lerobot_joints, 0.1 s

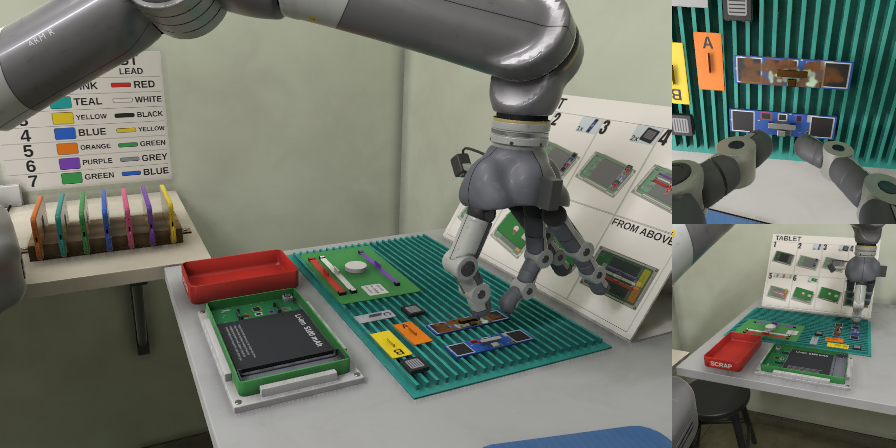R joints 23 55 -30 56 -4 92 -65, 620 -424 870, -6 1 -100, 98 -17 -6, 16, tips 0 -21 176, 30 125 157, 0 18 178, -30 125 157. Torso joints 638. Camera 146 -830 1152, 51 81 -31, 85 -53 0
{"j1.pos": 22.7, "j2.pos": 55.3, "j3.pos": -30.1, "j4.pos": 55.6, "j5.pos": -4.2, "j6.pos": 92.1, "j7.pos": -65.3, "grip.pos": 11, "thumb_x.pos": 0.0, "thumb_y.pos": -21.2, "thumb_z.pos": 176.0, "index_x.pos": 30.3, "index_y.pos": 124.9, "index_z.pos": 156.7, "middle_x.pos": 0.0, "middle_y.pos": 18.4, "middle_z.pos": 178.1, "ring_x.pos": -30.3, "ring_y.pos": 124.7, "ring_z.pos": 156.8, "t1.pos": 637.6}

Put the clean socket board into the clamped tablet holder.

{"j1.pos": 22.8, "j2.pos": 56.2, "j3.pos": -29.6, "j4.pos": 56.8, "j5.pos": -2.9, "j6.pos": 89.2, "j7.pos": -64.5, "grip.pos": 11, "thumb_x.pos": 0.0, "thumb_y.pos": -21.3, "thumb_z.pos": 176.2, "index_x.pos": 30.3, "index_y.pos": 124.8, "index_z.pos": 156.8, "middle_x.pos": 0.0, "middle_y.pos": 18.8, "middle_z.pos": 178.2, "ring_x.pos": -30.3, "ring_y.pos": 124.4, "ring_z.pos": 156.8, "t1.pos": 637.6}
